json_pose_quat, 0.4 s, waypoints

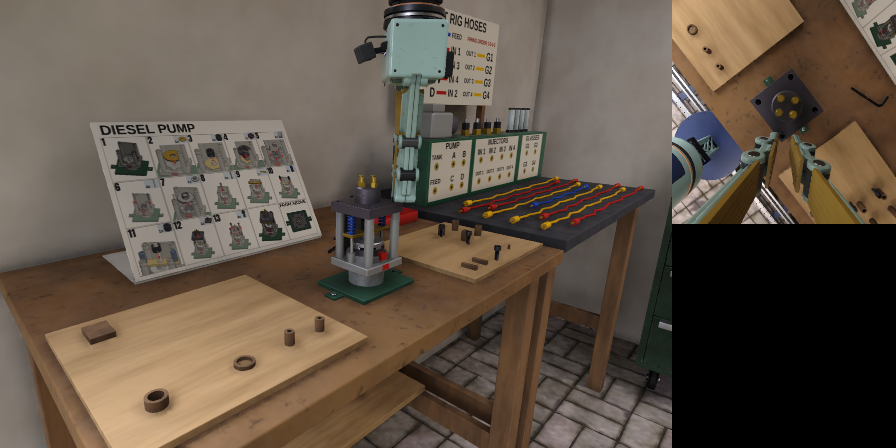R 570 -111 163, 0 2 -100, 73 -68 -1, 19. Camera 141 435 283, 71 -65 -26, -68 -74 1
{"arm": {"position": [0.570, -0.111, 0.163], "rotation": [0.007, -0.918, -0.398, -0.003], "gripper": 0.019}}

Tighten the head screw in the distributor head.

{"arm": {"position": [0.575, -0.100, 0.158], "rotation": [0.003, -0.862, -0.507, -0.002], "gripper": 0.018}}
